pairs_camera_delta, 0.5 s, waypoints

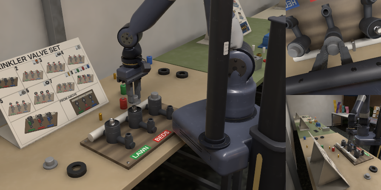R -30 7 1155, 5 89 45, -62 38 -69, 27. Base. Camera 646, -5 -89 -44

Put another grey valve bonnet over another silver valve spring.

position x=+0 y=+10 z=+6 rotation rx=-0.1 ry=+0.0 rz=+0.1 grip=-8 | base forward=+0 left=+0 turn_left=+0.0
